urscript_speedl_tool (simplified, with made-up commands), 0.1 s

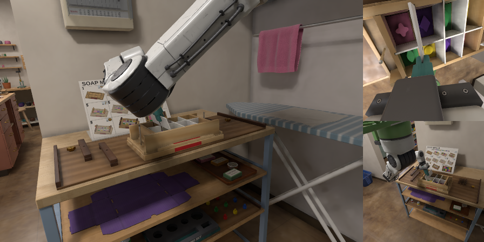R -91 191 773, 28 94 17, 80 -33 49, 3. Base. Camera 1162, -1 26 97, 100 5 0

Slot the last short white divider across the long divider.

speedl(in_tool([-0.003, 0.024, 0.012, 0.61, -0.04, -0.02]), a=5)
rq_move(255)
set_base([0.000, 0.000, 0.00])
